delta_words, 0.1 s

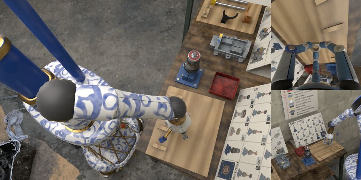R 75 835 192, 15 99 1, -32 4 95, 24, tips 0 -20 146, 17 10 146, -17 10 146. Base. Camera 919, -12 91 40, 99 13 0

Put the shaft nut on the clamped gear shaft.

R right 7 up 21 away 26 tipnear 1 ccw 7 tipright 6 close 15t500515493i480489489m520489489 B500500500
